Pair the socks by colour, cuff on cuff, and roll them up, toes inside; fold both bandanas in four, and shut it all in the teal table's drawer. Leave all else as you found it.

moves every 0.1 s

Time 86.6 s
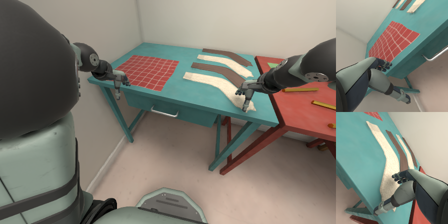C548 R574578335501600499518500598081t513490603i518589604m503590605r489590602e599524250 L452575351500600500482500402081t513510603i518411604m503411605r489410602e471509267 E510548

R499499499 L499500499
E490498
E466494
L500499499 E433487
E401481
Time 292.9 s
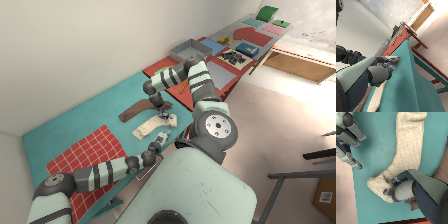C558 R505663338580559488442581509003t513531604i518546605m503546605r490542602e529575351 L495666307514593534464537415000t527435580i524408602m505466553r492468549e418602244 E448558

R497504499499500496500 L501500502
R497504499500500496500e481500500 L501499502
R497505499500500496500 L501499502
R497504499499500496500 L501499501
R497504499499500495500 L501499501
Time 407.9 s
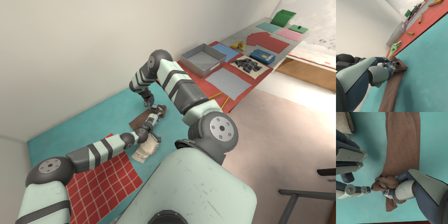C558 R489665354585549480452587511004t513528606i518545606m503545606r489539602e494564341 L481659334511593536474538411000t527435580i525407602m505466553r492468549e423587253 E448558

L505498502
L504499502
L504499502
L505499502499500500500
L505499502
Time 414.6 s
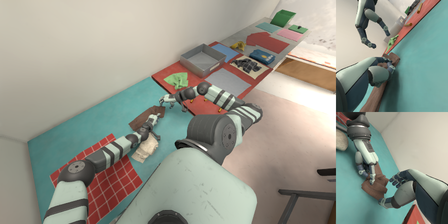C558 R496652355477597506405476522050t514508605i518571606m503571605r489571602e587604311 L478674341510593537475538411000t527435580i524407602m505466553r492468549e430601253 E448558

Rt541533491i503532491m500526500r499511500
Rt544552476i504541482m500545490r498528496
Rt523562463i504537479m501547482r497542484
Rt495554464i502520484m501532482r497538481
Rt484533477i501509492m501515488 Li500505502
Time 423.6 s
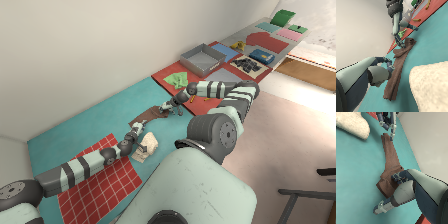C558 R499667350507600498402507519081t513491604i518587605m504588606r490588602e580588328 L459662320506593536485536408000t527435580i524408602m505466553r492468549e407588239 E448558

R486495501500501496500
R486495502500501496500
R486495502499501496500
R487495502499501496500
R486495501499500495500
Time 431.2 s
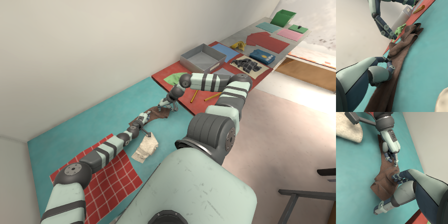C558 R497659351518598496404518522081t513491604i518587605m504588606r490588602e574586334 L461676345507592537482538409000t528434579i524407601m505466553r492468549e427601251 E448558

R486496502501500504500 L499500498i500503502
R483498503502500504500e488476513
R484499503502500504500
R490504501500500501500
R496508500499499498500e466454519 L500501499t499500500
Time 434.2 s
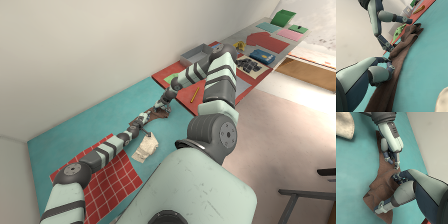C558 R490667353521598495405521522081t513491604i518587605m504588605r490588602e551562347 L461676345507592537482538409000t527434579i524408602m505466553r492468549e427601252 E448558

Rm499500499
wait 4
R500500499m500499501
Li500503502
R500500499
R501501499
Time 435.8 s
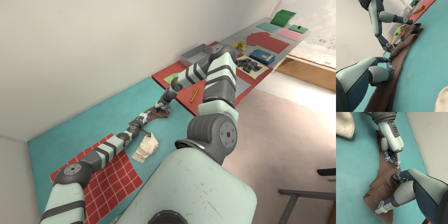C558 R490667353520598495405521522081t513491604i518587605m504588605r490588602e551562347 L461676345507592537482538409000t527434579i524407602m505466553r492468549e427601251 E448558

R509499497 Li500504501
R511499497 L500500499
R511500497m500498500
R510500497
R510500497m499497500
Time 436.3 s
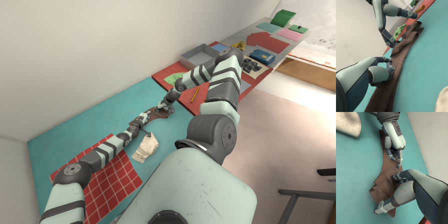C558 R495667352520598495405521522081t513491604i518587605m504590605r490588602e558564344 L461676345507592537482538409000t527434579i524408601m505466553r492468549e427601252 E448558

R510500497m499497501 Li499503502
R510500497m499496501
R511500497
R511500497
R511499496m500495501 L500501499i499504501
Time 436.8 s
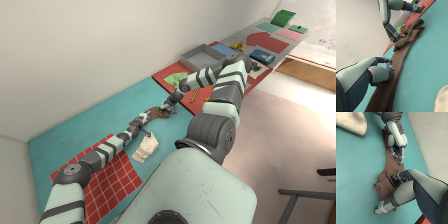C558 R499667351520598495405520522081t513491604i518587605m503589605r490588602e565567341 L461676345507592537482538409000t527434579i524408602m505466553r492468549e427601252 E448558

R511499496
R511500497
R508500498m501496501
R505499498
hold
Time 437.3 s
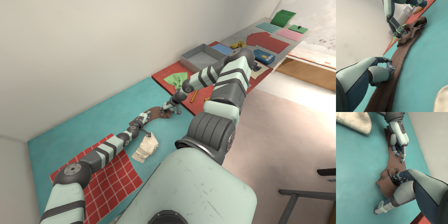C558 R503667350520598495405521522081t513491604i518587605m503587606r490588602e564562341 L461676345507592537482538409000t527434579i524408602m505466553r492468549e427601252 E448558

hold
Rm500498500
Li500504502
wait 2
Rm500499500
R500498499501500501500t499506501i500497501m500496500r500497500 L500498499
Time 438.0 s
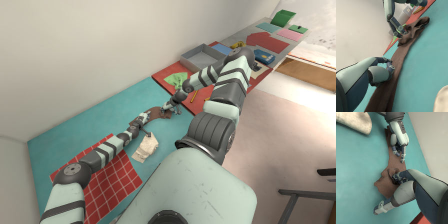C558 R503667350520598495405521522081t513491604i518587605m503587605r490588602e564562341 L461675345507592538482538409000t527434579i524408602m505466553r492468549e427601252 E448558

R499493499502500503500t499509501i500494500m500493500r500493500 L500493499
R499489499502500505500t500512500i500491500m500490500r500490500e496483499 L500489499
R499487500502500506500t500511500i500490500m500489500r500489500e494482499 L500487498i500502500
R499488499502500506500t500510500i500491500m500489500r500489500e497484498 L500487498i500498499
R499488499502500506500t500506500i500490500m500489500r500489500e497487498 L499488498i500497498
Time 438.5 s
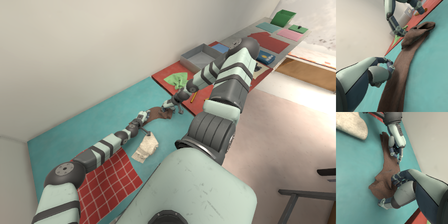C558 R502662350510599498403511523054t513507605i518573606m503572605r490573602e562554340 L461670345507593537482538409000t527434579i524410603m505466553r492468549e425597252 E448558

R501492499502500508500t500506500i500491500m500495500r500495500e498490498 L500489494i500497499
R505498498502500511500t500504500i500497500m500495500r500495500e500498499 L500491486500499500500i500498499
R508501498503500513500t500504500i500497500r500497500e503504500 L500492480
R509502498503499513500m500498500r500494500e502509502 L500492479500499500500
R509503497504499513500t500507499i500495499m500497499r500493500e504514502 L500493479
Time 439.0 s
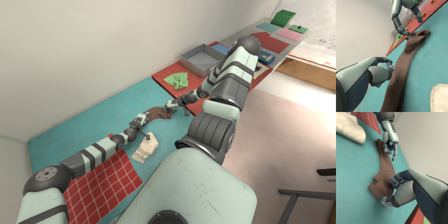C558 R505661350489599503403489522041t513512605i518566606m503566605r490565602e562553340 L461666337507593537483538409000t527434579i524408602m505466553r492468549e418593248 E448558

R508503498504500513500t500501500i500499500m500499500r500499500e505518502 L500493479499499500500
R508503498503500514500r500502500e506521502 L500493479499498500500
R508503498503500514500m500501500e509524500 L500493479
R507504499503500513500 L500494481500499500500
R504505499503500511500 L501496485
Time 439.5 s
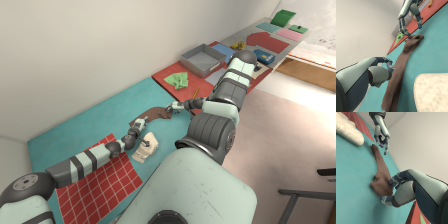C558 R508663350465593509409464521040t513513605i518566606m503566605r490566602e566564340 L461662327506593536486537408000t527434579i524408602m505466553r492468549e411589244 E448558

R502505498502500509500 L502497488
R502505498502500509500 L502497489
R502506499502500509500 L501498489
R501506499502500509500 L501498488
R501503498502500506500 L502498491
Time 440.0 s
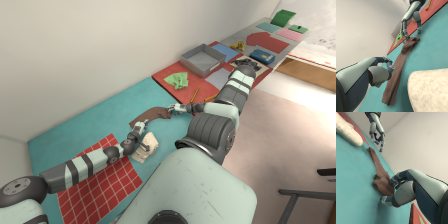C558 R508667350450586512416449520040t513513605i518566606m503566605r490566602e572576336 L462661321506593536485537408000t527434579i524408602m505466553r492468549e409588242 E448558

R501501498501500503500 L501498495
hold
hold
hold
hold
R499500499499500494500
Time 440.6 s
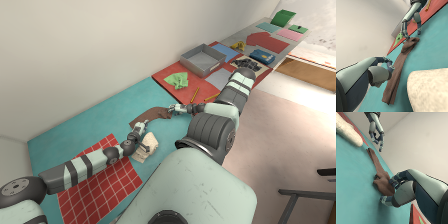C558 R508667350450586512417448520040t513513605i518566606m503566605r490566602e573578336 L462661321506593536485537408000t527434579i524408602m505466553r492468549e408587241 E448558

R499502499498500488500
R498502499497500486500
R498502499497501486500
R499501499497500486500
R500501499497500487500e486482507
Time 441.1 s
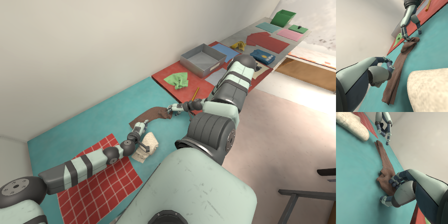C558 R508669349471596507407470522040t513513605i518566606m503566605r490566602e568568339 L462661321506593536485537408000t527434579i524408602m505466553r492468549e408587241 E448558

R500501499498500492500
hold
hold
hold
hold
hold
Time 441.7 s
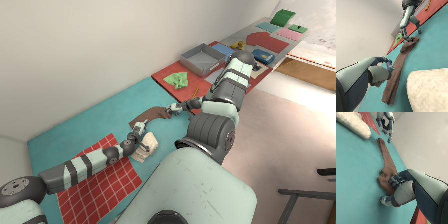C558 R508669349478597505405478522040t513513605i518566606m503566605r490566602e565565341 L462661321506593536485537408000t527434579i524408602m505466553r492468549e408587241 E448558

R498498499500500501500t500503500i500496500m500498501r500497500
R497498499500500502500t500506500i500494500m500496501r500495500
R497499499501500503500m500495500r500495500
R498499499501500504500t500505500i500494500m500494500r500495500
R498499499501500505500t500505500i500494500m500494500r500495500
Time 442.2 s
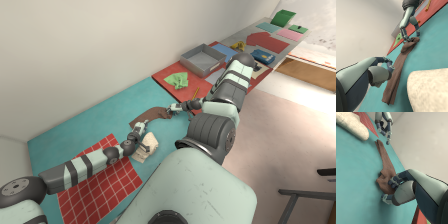C558 R507669350474596506406473522029t513519605i518560606m503561605r490561602e567567340 L462661321506593536485537408000t527434579i524408602m505466553r492468549e408587241 E448558

R498500500502500506500t500504500i500494500m500495500r500495500
R499500500502500507500t500505500i500494500m500494500r500495500
R499500499502500508500t500505500i500494500m500494500r500495500
R499500499503500510500t500505500i500494500m500495500r500495500
R499500499503500512500t500505500i500493500m500494500r500495500
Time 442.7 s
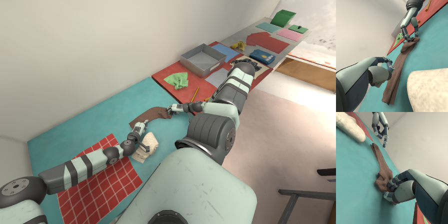C558 R505669350460591510411459521014t513525605i518551606m503552606r490553602e571574338 L462661321506593536485537408000t527434579i524408602m505466553r492468549e408587241 E448558

R500500499503500514500t500505500i500493500m500494500r500494500
R500501499503500515500t500506500i500493500m500494500r500494500
R500501498502500509500t500506500i500493499m500494500r500494500
R500499498501500503500t500506500i500493498m500494500r500494500
Rt500507499m500494499r500494500
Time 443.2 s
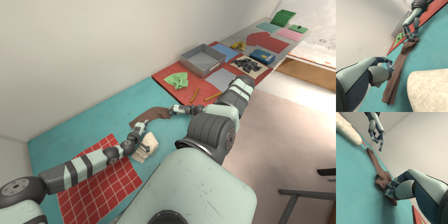C558 R505669350444582513421442519000t513531605i518543606m503544606r490545603e575585333 L462661321506593536485537408000t527434579i524408602m505466553r492468549e408587241 E448558

Rt500508499m500494499r500494500 L499500499
Rt500507498m500498499
Rt501513496i499492497m500497498r500497499
Rt501518494i498489496m501495497
Rt502519493
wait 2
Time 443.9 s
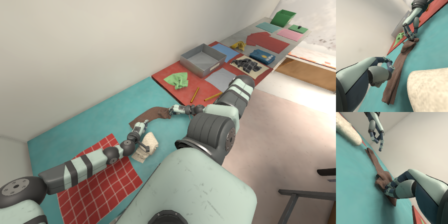C558 R505669350444582513421442519000t512532606i518542605m504542606r490538602e575585333 L462661321506593536485537408000t527434579i524408602m505466553r492468549e408587241 E448558

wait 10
R500499499
R499497499500500498500
R499494499500500496500
R499493499499499495500
R499493499499499494500
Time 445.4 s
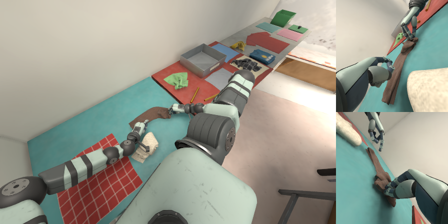C558 R504667350449585512417447519000t512533606i518542605m504542606r490538602e574580335 L462661321506593536485537408000t527434579i524408602m505466553r492468549e408587241 E448558

R499493499499500494500
R499493499499500494500
R498493499498500492500
R496493499498500490500
R494493500498500490500
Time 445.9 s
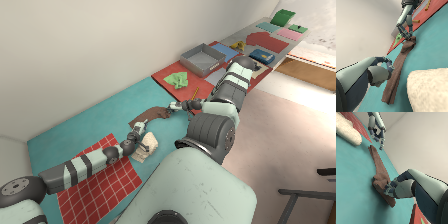C558 R504664351462592509410461520000t512533606i518542605m504542606r490538602e568569339 L462661321506593536485537408000t527434579i524408602m505466553r492468549e408587241 E448558

R494493500497500489500
R495493500497500489500
R495493500498500489500
R495493500498500489500e487478502
R495493500498500490500
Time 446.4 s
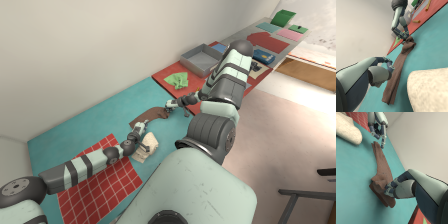C558 R502661351482598504404482521000t512533606i518542605m504542606r490538602e560557342 L462661321506593536485537408000t527434579i524408602m505466553r492468549e409587241 E448558

R497495500499500494500
R499498499
hold
R501499499500500500500
hold
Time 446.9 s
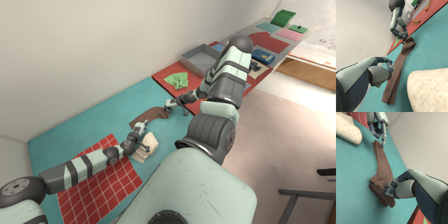C558 R501661351486599503403486522000t512533606i518542605m504542606r490538602e558554342 L462661321506593536485537408000t527434579i524408602m505466553r492468549e408587241 E448558

hold
R497496499499501494500
R495494499497501489500
R494493499497500487500
R495493499497500487500
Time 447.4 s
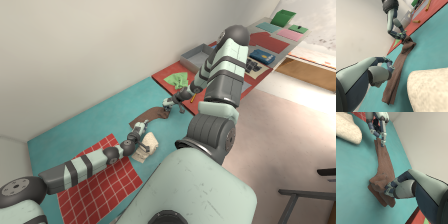C558 R500659351502600500403502522000t512533606i518542605m504542606r490538602e551547342 L462661321506593536485537408000t527434579i524408602m505466553r492468549e409587241 E448558

R495493500497501487500
R495493500497501487500
R495494499497500487500
R495494499497500487500
R494496500497500486500e468491498
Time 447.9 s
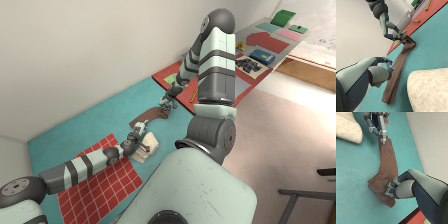C558 R498656352526596494406527522000t512533605i518542605m504542606r490538602e535538342 L462661321506593536485537408000t527434579i524408602m505466553r492468549e409587241 E448558

R492498501497500486500
R491499500497500486500
R491499500497500486500
R492499500497500486500
R492500500497500487500
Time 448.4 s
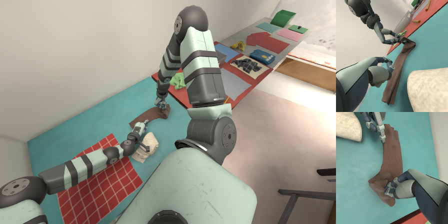C558 R495655353551585488417552519000t512533605i518542605m504542606r490538602e516536340 L462661321506593536485537408000t527434579i524408602m505466553r492468549e409587241 E448558

R492500500497500487500
R492500500497500487500
R495499499498500492500
hold
R501499499
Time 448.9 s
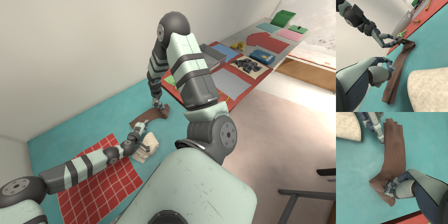C558 R493655353563576485426565517000t512533605i518542605m504542606r490538602e505538337 L463661321506593536485537408000t527434579i524408602m505466553r492468549e409587241 E448558

hold
hold
R496501500500500499500
R492503501500500497500
R491504501500500497500
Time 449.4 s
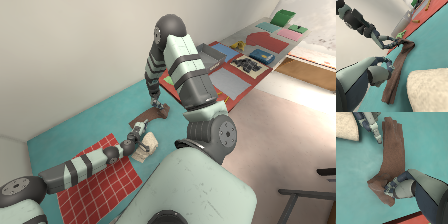C558 R491656354564575485427566517000t512533605i518542605m504542606r490538602e502539337 L462661321506593536485537408000t527434579i524408602m505466553r492468549e409587241 E448558

R492505500500500497500t502517494
R492504500500500497500
R492504500499500498500
R494505500
R495506500501500501500
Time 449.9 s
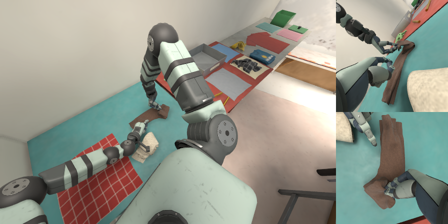C558 R487660355567572484430569517000t512533605i518542605m504542606r490538602e497544337 L462661321506593536485537408000t527434579i524408602m505466553r492468549e409587241 E448558

R495506500501500502500
R495505500
R495505500500500501500
R496506500501500502500
R497505500501500503500
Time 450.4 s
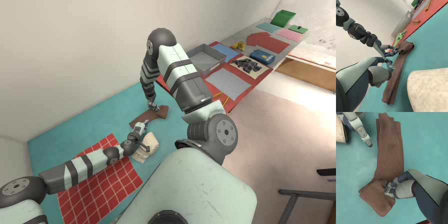C558 R484663355565574485428567517000t512533605i518542605m504542606r490538602e496547338 L462661321506593536485537408000t527434579i524408602m505466553r492468549e409587241 E448558

R499504499501500504500
R500504499501500505500
R500504499501500504500
R501502499501500502500
R500500498
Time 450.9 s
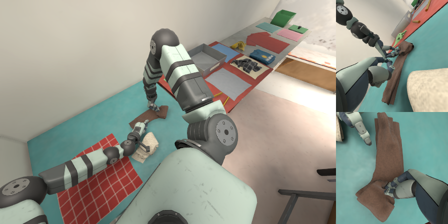C558 R483666356560579486423562518000t512533605i518542605m504542606r490538602e498548339 L462661321506593536485537408000t527434579i524408602m505466553r492468549e409587241 E448558

R500499498
hold
hold
R501498499t501510496i499495498m499499498r499505501
R501497499t501498498i500507500m499508499r499513501
R500497499t501490499i500509499m500511499r499516501
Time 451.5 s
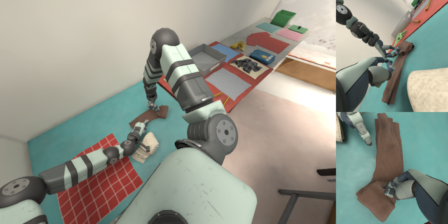C558 R484665355560579486423562518000t512532605i518544606m503545605r489545603e498548339 L462661321506593536485537408000t527434579i524408602m505466553r492468549e409587241 E448558

R500496499t501489499i500514500m500514500r500511500
R499493499501500502500t500489500i500513499r501508499
R498491499501500504500t500495500i500508500m500505500r501505499
R498490499501500505500i500502500
R498489499501499505500
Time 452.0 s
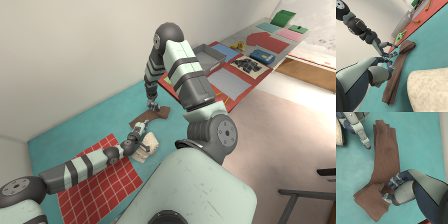C558 R482661356555582487420557519023t513521604i518557605m503557605r490557602e501544339 L462661321506593536485537408000t527434579i524408602m505466553r492468549e409587241 E448558

R501489499501499507500
R505489498502500509500t500501500
R506489498503500510500
R507489498503500511500
R506489497502500511500
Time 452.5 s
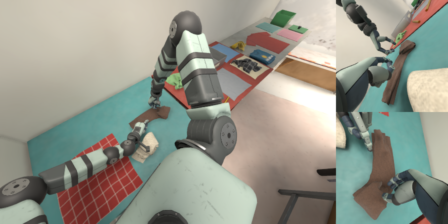C558 R484656355540591491411541521022t513522604i518556605m503557605r490557602e513539340 L462661321506593536485537408000t527434579i524408602m505466553r492468549e409587241 E448558

R506489497502500510500
hold
hold
R499499498500500500500
hold
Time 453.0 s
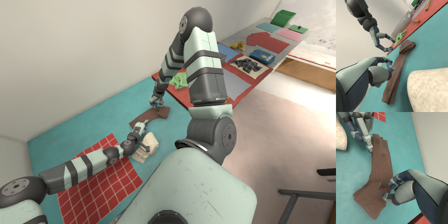C558 R485654355533594492408534521022t513522604i518556605m503557605r490557602e520537341 L462661321506593536485537408000t527434579i524408602m505466553r492468549e409587241 E448558

R502499499500500501500t500498500i500502500m500502500r500502500 L501499498
R507499498501500505500t500494500i500506500m500506500r500506500 L501497493500499500500
R512499497503500510500t500491500i500509500m500509500r500509500e531506506 L500495487500497500500
R515500496503500512500t500489500i500510500m500510500r500510500 L500494485501497500500
R515500496503500512500 L500494485501497500500e494502492
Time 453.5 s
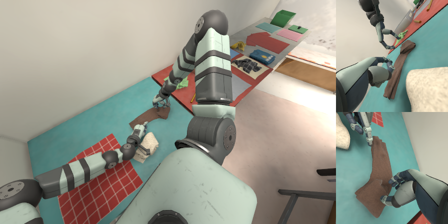C558 R489655354519598495404520522041t513513604i518566605m503566605r489567602e531539342 L462660316504593537489537408000t527434579i524408602m505466553r492468549e407587240 E448558

R514500496503500512500i500504500 L499495485500497500500
R513500496503500512500 L499495485500497500500
R514501496503500511500 L499495485500497500500
R515501495503500511500 L500495485500497500500
R514501495503500512500 L500494485500497500500
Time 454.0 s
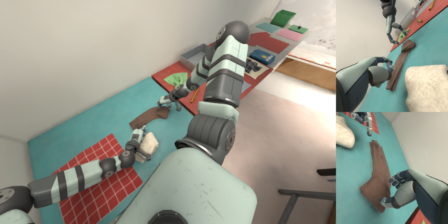C558 R496655352497600501403497523046t513510604i518568605m503568605r489569602e549544342 L462657309502593537494537407000t527434579i524408602m505466553r492468549e404587236 E448558

R514501495503500512500 L499494485501497500500
R514501495503500512500e516514499 L499495486501497500500
R513501496503500512500e510515501 L499496485500497500500
R509504497502500511500 L500496486500497500500
R505508498502500510500 L501498487500496500500
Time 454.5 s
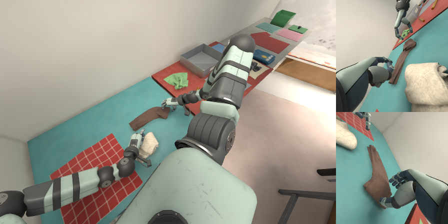C558 R501656351477597505405476522046t513510604i518568605m503568605r489569602e559553342 L461655303501593538499538407000t527434579i524408602m505466553r492468549e402586234 E448558

R503510499502500509500 L501499488500496500500
R503510499502500509500 L501499488500497500500
R502509498503500509500 L501499487500497500500e501503501
R502509498503500509500 L501498487500496500500e503503504
R502509498502500509500 L501498487500496500500e505500507
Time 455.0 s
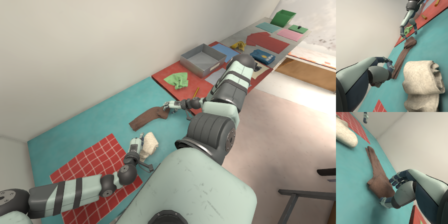C558 R501663351459591510412458521046t513510604i518568605m503568605r489569602e567567340 L462654296498593538507538408000t527434579i524408602m505466553r492468549e403587234 E448558

R502509498502500510500 L500499487500496500500e508497512
R503510498502500510500 L501500487500496500500e514494519
R502509498502500508500 L500499488500497501500e517494522
R501505499501500505500 L499499492500498501500e512495514
R500501499501500502500 Le504498504
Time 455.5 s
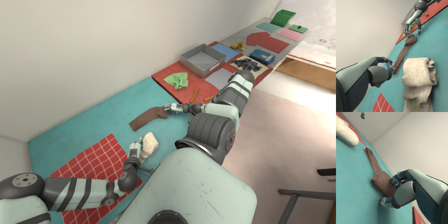C558 R501667351447584512418445519046t513510604i518568605m503568605r489569602e573581335 L461654291495593537511538408000t527434579i524408602m505466553r492468549e409584243 E448558

hold
hold
hold
hold
L501500497
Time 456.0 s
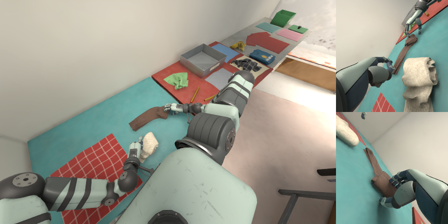C558 R502667351447584513419445519046t513510604i518568605m503568605r489569602e574581335 L461654291495593537511538408000t527434579i524408602m505466553r492468549e409584243 E448558

L501500497
hold
hold
R498499500499500494500
R496500500497500487500
